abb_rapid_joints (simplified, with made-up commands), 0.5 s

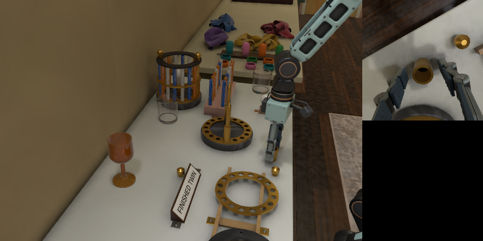R joints -34 39 -3 109 3 32 19, 430 245 38, 0 0 -100, -18 98 0, 58. Torso joints 321. Base. Camera 98 1124 669, 54 -67 -51, -78 -62 0
MoveAbsJ [-34.1,38.8,-3.1,108.9,3.3,32.4,18.8], v10, fine, tool0;
g_MoveTo 58.3;
Set_torso [321.4];
Set_base [0.0,0.0,0.0];

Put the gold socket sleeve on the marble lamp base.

MoveAbsJ [-34.1,39.1,-3.0,108.9,3.4,31.9,18.7], v10, fine, tool0;
g_MoveTo 18.3;
